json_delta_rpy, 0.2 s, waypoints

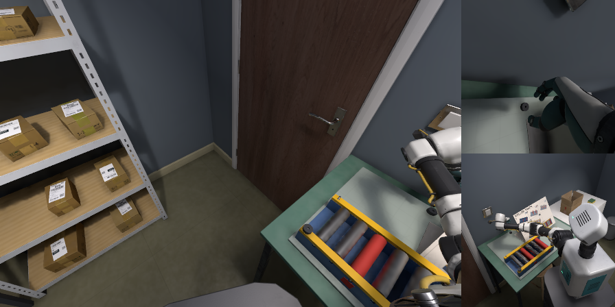R 285 -768 115, -20 3 -98, -16 -99 0, 42, tips 15 18 125, 24 75 125, 6 75 125, -10 40 66, -21 39 60. Base. Camera 70 -24 653, 69 -14 -71, -20 -98 0

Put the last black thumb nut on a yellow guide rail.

{"arm": {"position": {"x": -12.9, "y": -9.0, "z": -20.5}, "rotation": {"roll": -1.2, "pitch": -5.8, "yaw": -8.4}, "thumb": {"thumb_x": 0.1, "thumb_y": 0.3, "thumb_z": -0.8}, "index": {"index_x": 0.0, "index_y": 0.1, "index_z": 0.0}, "middle": {"middle_x": 0.0, "middle_y": 0.1, "middle_z": 0.0}, "ring": {"ring_x": -0.1, "ring_y": 0.0, "ring_z": -0.3}, "little": {"little_x": 0.3, "little_y": 0.0, "little_z": 0.1}}}
